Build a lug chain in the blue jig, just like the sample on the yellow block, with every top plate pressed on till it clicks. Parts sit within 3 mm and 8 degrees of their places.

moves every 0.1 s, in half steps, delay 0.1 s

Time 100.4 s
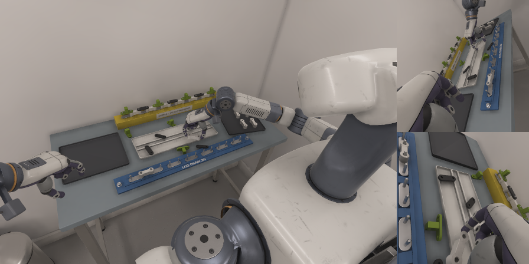C543 R502662416501600500400501507035t515512625i515580625m507545563r490542556l478541551e607629412 L424628332513597522451526417034t515487624i515420625m507457574r490460566l478461560e437593230

R430490413499444502500t501509499r499501499l500501500
R431492411499448502500
R434494416500454500500e420492490
R440494422500460500500e424490488
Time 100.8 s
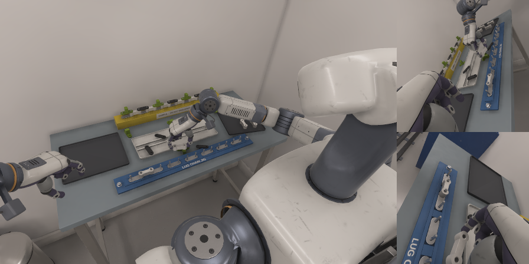C543 R488660398500600500405500470035t515512624i515580625m507545563r490543556l478542551e590628411 L424628332513597522451526417034t515487624i515420625m507457574r490460566l478461560e437593230

R449498434500468500500
R460504445500476500500
R473514464500486500500
R484520479499494502500
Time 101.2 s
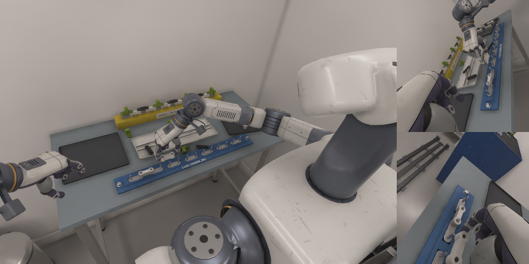C543 R480661387501600500412501453035t515512624i515580625m507545563r490543556l478542551e579628408 L424628332513597522451526417034t515487624i515420625m507457574r490460566l478461560e437593230

R494514492
R498504499
hold
hold
R500504503500500497500
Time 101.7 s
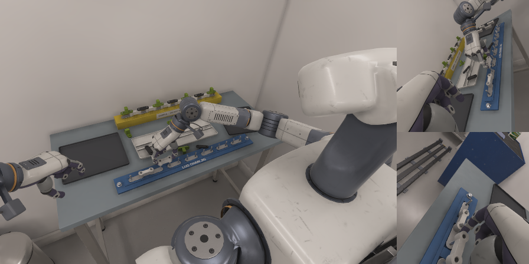C543 R479663386500600500412500452035t515512624i515580625m507545563r490543556l478542551e578629407 L424628332513597522451526417034t515487624i515420625m507457574r490460566l478461560e437593230

R500508503498502496500
R500512503
R500514500
R500518500
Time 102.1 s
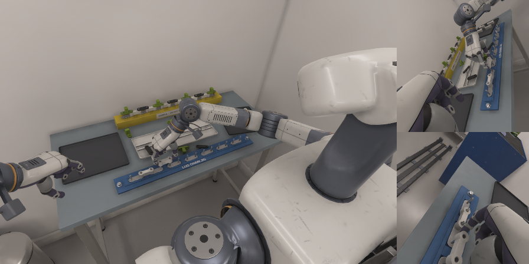C543 R479665386502600499412501453035t515512624i515580625m507545563r490543556l478542551e578630406 L424628332513597522451526417034t515487624i515420625m507457574r490460566l478461560e437593230

R500520500
R500522500
R500520500
R500518500
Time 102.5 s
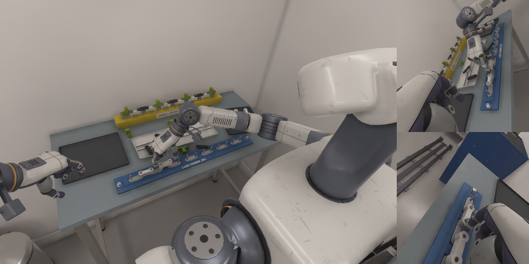C543 R479669386502600499412501453035t515512624i515580625m507545563r490543556l478542551e578632406 L424628332513597522451526417034t515487624i515420625m507457574r490460566l478461560e437593230

R500516500
hold
hold
hold
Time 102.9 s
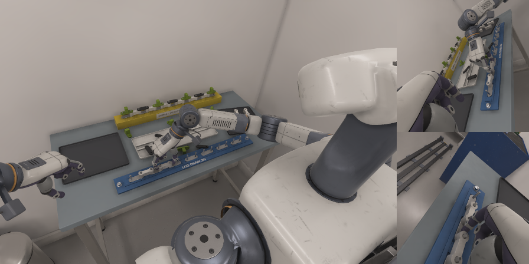C543 R479671386502600499412501453035t515512624i515580625m507545563r490543556l478542551e579633405 L424628332513597522451526417034t515487624i515420625m507457574r490460566l478461560e437593230

Rt501505500i500495500
Rt501500500i500499500
Rt500498500i500502500
Rt499496500i500504500
Rt499494500i500507500m500499503r500499502l500499501
Rt500496500m500499506r501497503l501498505
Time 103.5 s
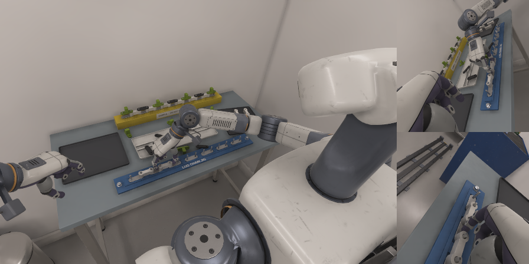C543 R479671386502600499412501453040t515509624i515583625m507545563r490543556l478542551e579633405 L424628332513597522451526417034t515487624i515420625m507457574r490460566l478461560e437593230

Rt500498500i500503500r500498506l500499503
Rm500500506r500499504l501498506
R500492500m500500506
R500476500r500500502
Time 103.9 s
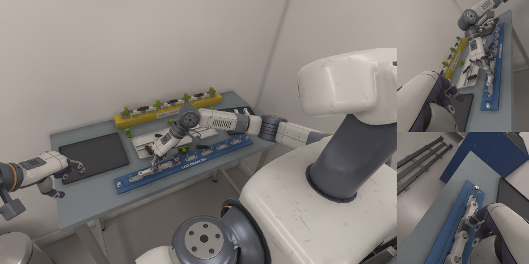C543 R479671386502600499412501453044t515506624i515587625m507543570r490540561l478540556e579633405 L424628332513597522451526417034t515487624i515420625m507457574r490460566l478461560e437593230

R508460506500504500500r500500502l500500502
R520450517500510500500r500500502
R540452533500520500500r500500502
R564464551500532500500r500500502
